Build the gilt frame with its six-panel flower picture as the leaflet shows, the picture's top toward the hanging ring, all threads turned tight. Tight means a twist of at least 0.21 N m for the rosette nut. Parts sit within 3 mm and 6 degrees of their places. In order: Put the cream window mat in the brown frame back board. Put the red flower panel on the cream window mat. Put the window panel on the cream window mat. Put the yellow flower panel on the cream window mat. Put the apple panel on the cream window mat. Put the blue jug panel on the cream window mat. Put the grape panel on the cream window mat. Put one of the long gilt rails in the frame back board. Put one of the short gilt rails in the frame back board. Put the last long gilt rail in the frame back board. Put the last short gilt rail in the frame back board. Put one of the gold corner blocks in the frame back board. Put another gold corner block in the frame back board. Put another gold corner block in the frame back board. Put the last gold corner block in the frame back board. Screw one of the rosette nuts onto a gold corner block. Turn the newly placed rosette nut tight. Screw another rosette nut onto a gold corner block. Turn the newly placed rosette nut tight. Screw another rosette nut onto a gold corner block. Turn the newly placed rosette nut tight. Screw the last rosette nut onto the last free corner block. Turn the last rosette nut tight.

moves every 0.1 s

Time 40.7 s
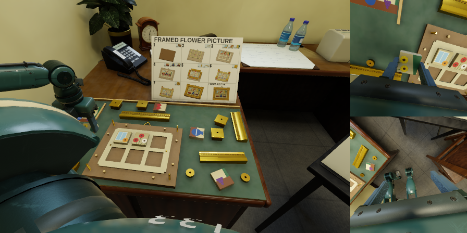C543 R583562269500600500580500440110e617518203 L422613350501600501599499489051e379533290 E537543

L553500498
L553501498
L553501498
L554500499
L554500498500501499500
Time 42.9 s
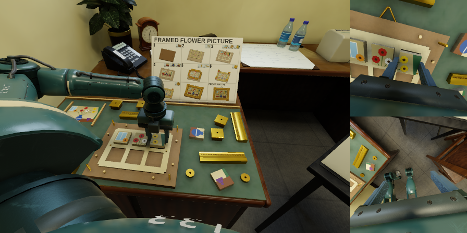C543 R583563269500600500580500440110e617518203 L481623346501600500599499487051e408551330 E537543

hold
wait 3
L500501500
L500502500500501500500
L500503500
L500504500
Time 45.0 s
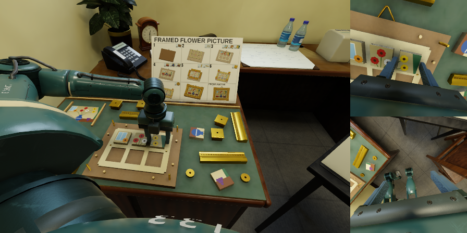C543 R583563269500600500580500440110e617518203 L481623346501600500599499486058e409552330 E537543

L500474511500499500500
L499475522
L498484535e506494505
L498494545500499500500
L497499550
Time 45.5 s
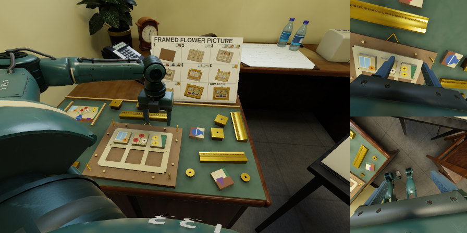C543 R583562269500600500580500440110e617518203 L481614362501600500599499488070e410548332 E537543

L497500550
L498500550500499501500
L498500551
L498500550
L497501548501499500500
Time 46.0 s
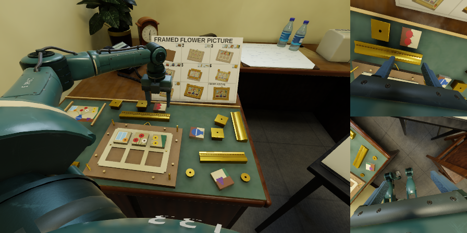C543 R583562269500600500580500440110e617518203 L479614388500600499599500489070e422550338 E537543

L498506541
L499510533
L500514519
L500515508
L499510502
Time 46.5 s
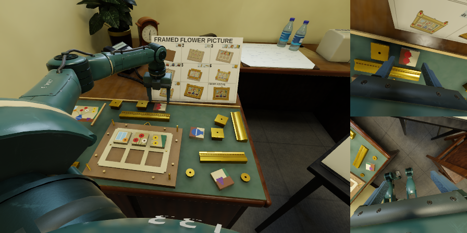C543 R583562269500600500580500440110e617518203 L479620400500600500599500489070e432553341 E537543

hold
L500500500500499500500
hold
hold
L500510498e500500500
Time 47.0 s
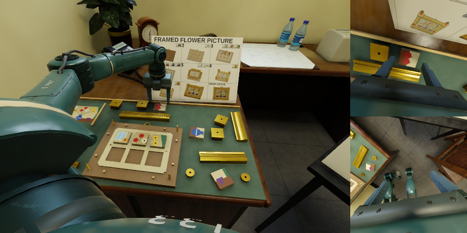C543 R583562269500600500580500440110e617518203 L479620400500600500600500490070e433554341 E537543

L501520497
L501523498501500499500
L500519500
L499511500
hold
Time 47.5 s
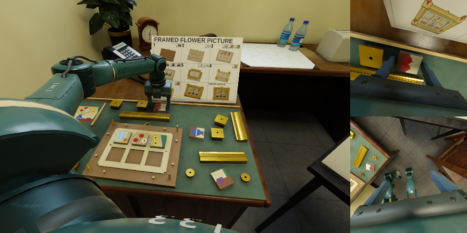C543 R583562269500600500580500440110e617518203 L479629399501600501600499490070e433557341 E537543

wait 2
L500500500500500500460
L500500500500500500460
L500500500500500500460
L500500500500500500460
L500500500500500501490
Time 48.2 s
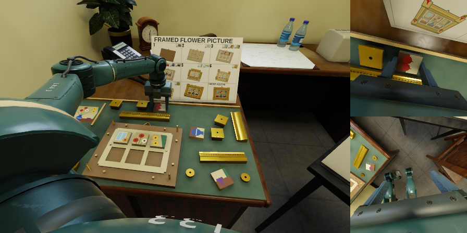C543 R583562269500600500580500440110e617518203 L479629399501600501600499490055e433557341 E537543

L500500500500500501490
L501500500500500500490
hold
L500500500
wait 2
L500489500
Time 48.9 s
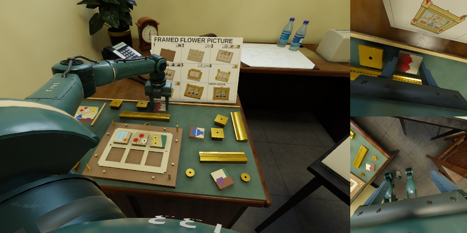C543 R583562269500600500580500440110e617518203 L479629399501600501600499490055e433557341 E537543

L500477499500499500500
L498466496500491500500
L494463489500482500500
L487471475500476500500
L480483462499474500500
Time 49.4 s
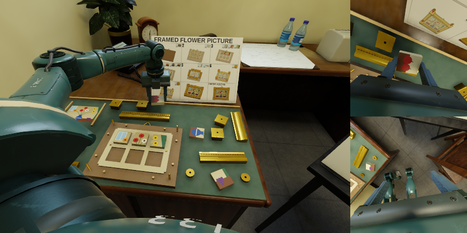C543 R583562269500600500580500440110e617518203 L477614394501600502599499512055e424551339 E537543

L476494454499472499500e453489478
L475498452499471499500
L475500450499471500500
L475501450499471500500
L475501451499471500500
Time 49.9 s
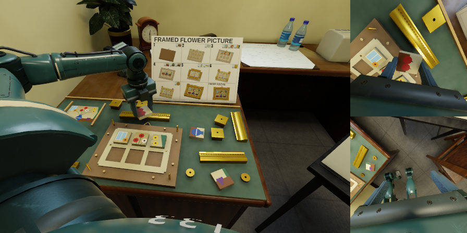C543 R583562269500600500580500440110e617518203 L464612370501600501581499559055e402546326 E537543

L475501451499471500500
L475501451499471500500
L475501451499471500500
L475502451499471499500
L477504454499472499500
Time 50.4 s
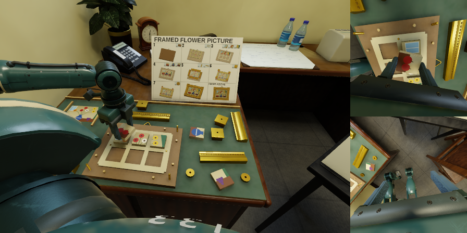C543 R583562269500600500580500440110e617518203 L451613345501600500541499591055e387538308 E537543

L482513464499476500500e485491473
L488523476499481500500
L494524489500488500500
L497519496
L500510499
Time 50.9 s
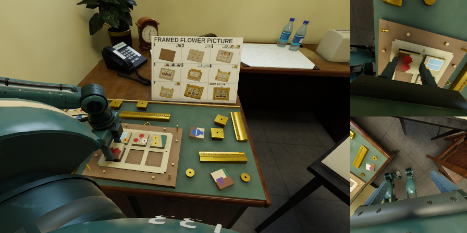C543 R583562269500600500580500440110e617518203 L445622334501600500513500599055e383536302 E537543

hold
L500500500
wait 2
L500501500
L500502499
hold
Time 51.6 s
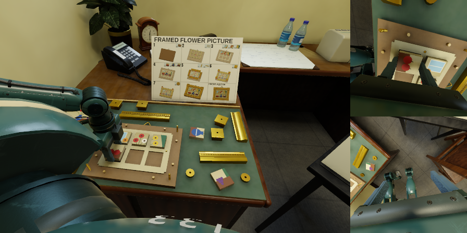C543 R583562269500600500580500440110e617518203 L445623333501600500513500599055e383536302 E537543

hold
hold
hold
L500500499
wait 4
L500501501
L500502501
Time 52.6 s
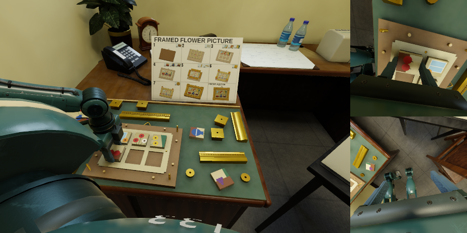C543 R583562269500600500580500440110e617518203 L445624333501600500513500599055e383536302 E537543

L500504500
L500505500
L500505500
hold
hold
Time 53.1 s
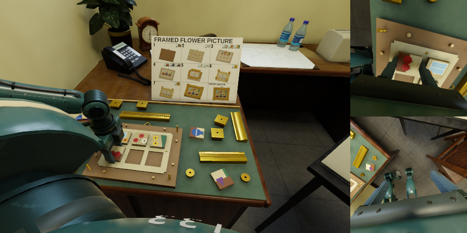C543 R583562269500600500580500440110e617518203 L445625333501600500513500599055e384537303 E537543

L500501500500500500510
L500501500500500500507
hold
hold
hold
hold
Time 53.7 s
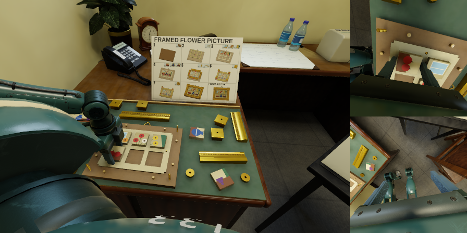C543 R583562269500600500580500440110e617518203 L445626333501600500513500599062e384537303 E537543

L500490500
L500480500
L500471499
L500469499
L500474500
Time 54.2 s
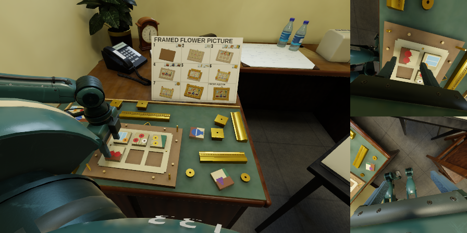C543 R583562269500600500580500440110e617518203 L445614333501600500513500599062e382535299 E537543

L500482500
L500490500
hold
hold
hold
B497497501
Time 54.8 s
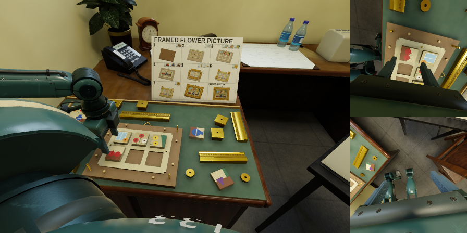C543 R583562269500600500580500440110e617518203 L445610333501600500513500599062e381534297 E537543

B486490506
B473482512
B464477515
B464477515
B473482511
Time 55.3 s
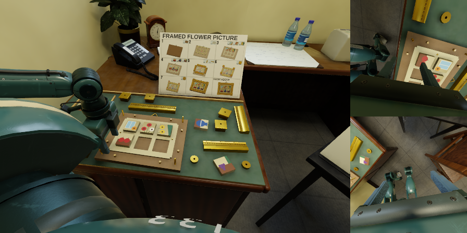C543 R583562269500600500580500440110e618518203 L445610333501600500513500599062e381534298 E537543

B487491506
hold
hold
hold
hold
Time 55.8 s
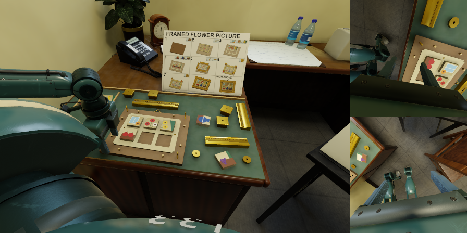C543 R583562269500600500580500440110e617518202 L445610333501600500513500599062e381534297 E537543

hold
hold
L509500505500510500504
L520500511500521500500
L529500516500531500500
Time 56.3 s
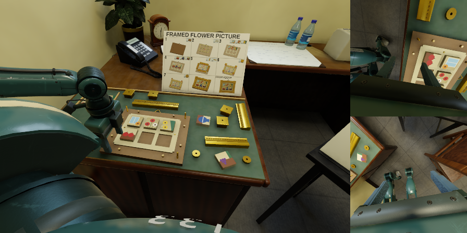C543 R583562269500600500580500440110e618518203 L449610335501600500527500596066e383536302 E537543

L533500518499536500500
L535500519499538500500
L536501520500539500500
L535501520500539500500
L535500520500539500500
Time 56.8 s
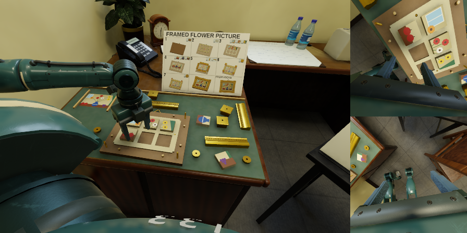C543 R583562269500600500580500440110e617518203 L466610345500600499582500558066e396544320 E537543

L535500519500539500500
L536500519500540499500e532509526
L535500519500540499500
L535499520500539500500
L535500520500539500500
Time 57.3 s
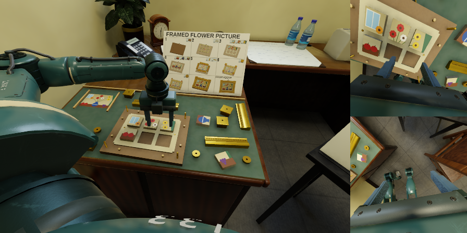C543 R583563269500600500580500440110e617518203 L485610355500600499600500491066e412549333 E537543

L536500520500539500500
L535500519500539500500
L535500519500539499500
L535500519500540499500e536500512
L535500519500540499500
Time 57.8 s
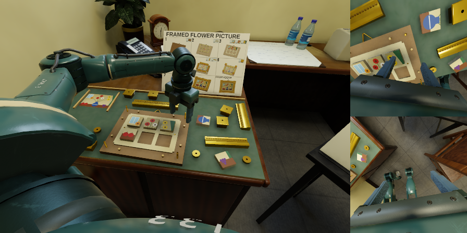C543 R583563269500600500580500440110e618518203 L503610365500600499570499428066e431552341 E537543

L535500519501539500500
L535501519501539500500
L535501520500540500500
L534504519500539499500
L528513516500537499500
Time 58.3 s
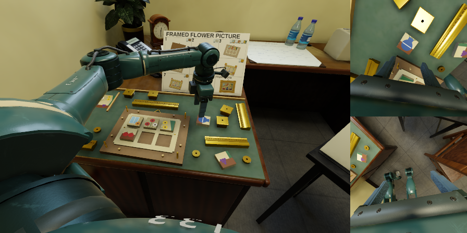C543 R583562269500600500580500440110e617518203 L521611375500600499506499400066e453553344 E537543

L520522511501533499500
L510524506501521500500
L503519502
L500511501
hold
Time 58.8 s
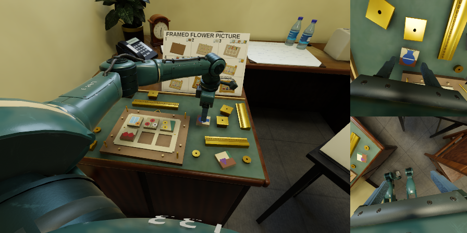C543 R583562269500600500580500440110e617518203 L527620378500600500475500403066e460557343 E537543

hold
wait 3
L499500500
hold
hold
hold
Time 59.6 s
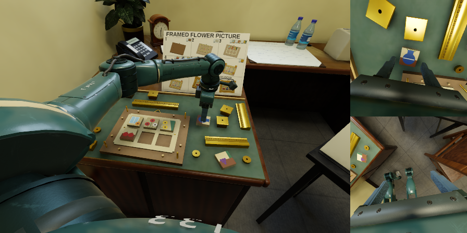C543 R583562269500600500580500440110e617518203 L527620378500600500475500403066e460557343 E537543

L500510500500500499500e500501500
L500520499499500498500
L500523499
L500519499
L501510500
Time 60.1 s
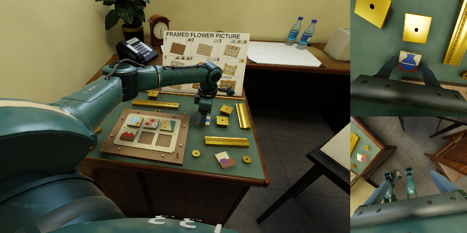C543 R583562269500600500580500440110e617518203 L527628378502600499475500403066e461560342 E537543

L500504500
hold
L500500500500500500460
L500500500500500500460
L500500500500500500460
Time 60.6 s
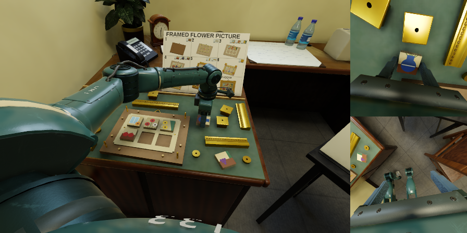C543 R583562269500600500580500440110e617518203 L527629378502600499475500403055e461560342 E537543

L500500500500500500460
L500500500500500500490
L500500500500500500490
L500500500500500500490
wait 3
L500489500
L499477500500498500500
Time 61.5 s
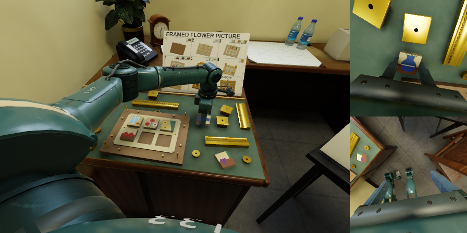C543 R583562269500600500580500440110e617518203 L527626377502600499476500403051e460560342 E537543

L495465498500489500500
L488462494500479500500
L474470489500471500500e464485503
L461484483500467500500
L452494479499465500500
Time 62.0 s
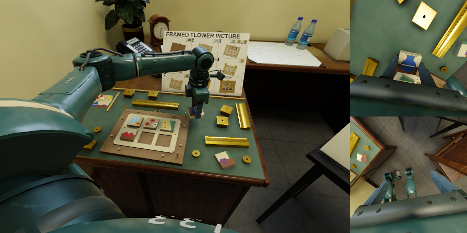C543 R583562269500600500580500440110e617518203 L515612372502600501520500402051e446553344 E537543

L450499477499465500500
L450501477499465501500
L450501477499465501500
L449500477499464500500
L449500477499464500500
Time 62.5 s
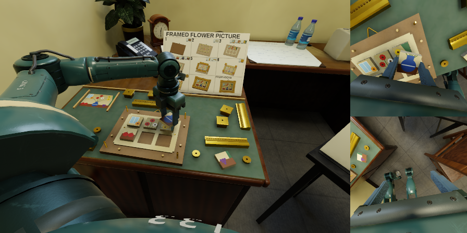C543 R583562269500600500580500440110e617518203 L489612360502600500574499433051e419551336 E537543

L450501478499465500500
L453504479499466501500
L462513483499469501500
L474522488499475500500
L487524494499486500500
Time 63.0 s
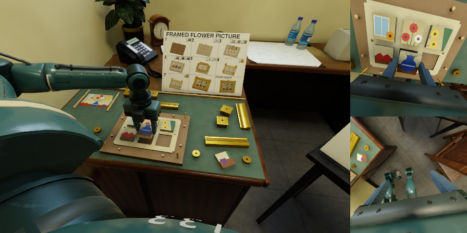C543 R583562269500600500580500440110e617518203 L469619352502600499598498480051e401547325 E537543

L496519498
L500511500500499500500
L500504500
hold
hold
L500500499
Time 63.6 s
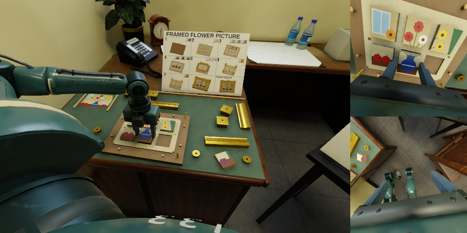C543 R583562269500600500580500440110e617518203 L469623352502600499598498482051e400548324 E537543

L500501499
L500502499
L500502499
hold
L500501500
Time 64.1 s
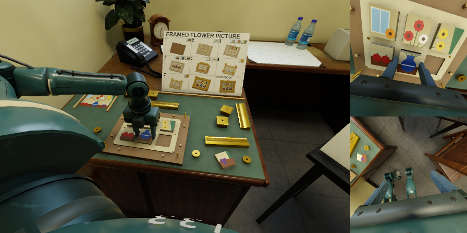C543 R583562269500600500580500440110e617518203 L469623351502600499598498482051e400548324 E537543

hold
hold
L500500500500500501500
hold
hold
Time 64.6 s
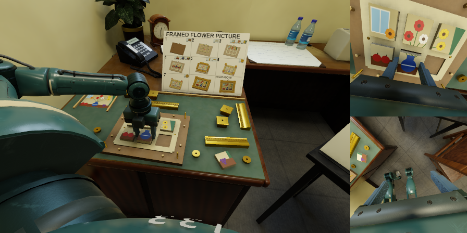C543 R583562269500600500580500440110e617518203 L469623351501600499598499482051e401548325 E537543

hold
L501500501
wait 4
L500501500
L500503500
L500504500
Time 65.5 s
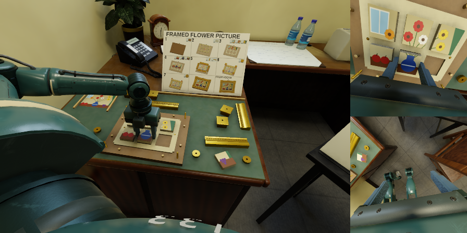C543 R583562269500600500580500440110e617518203 L469624352501600499598499482051e401548325 E537543

L500505500
L500505500
hold
hold
hold
L499502500500500500510
